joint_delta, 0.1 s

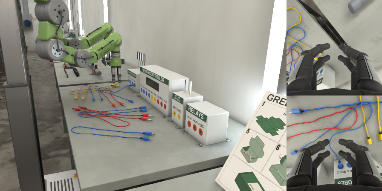R joints -34 -9 66 54 124 144 78, 439 50 90, 0 1 -100, 18 98 1, 23, tips 19 -19 147, 18 19 146, -18 19 147, -18 -20 147. L joints 24 -14 83 46 65 -154 -91, 466 371 146, 0 0 -100, 67 74 0, 22, tips 18 19 147, 18 -19 147, -18 -19 147, -18 19 147. Torso joints 756. Base. Camera 48 -1462 454, 34 89 -29, 93 -36 0

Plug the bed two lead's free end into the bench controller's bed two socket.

R512375544590477529610499t500500500i500500500m500500500r500500500 L499505481513498502500501t500500500i500500500m500500500r500500500 T504 B500500500
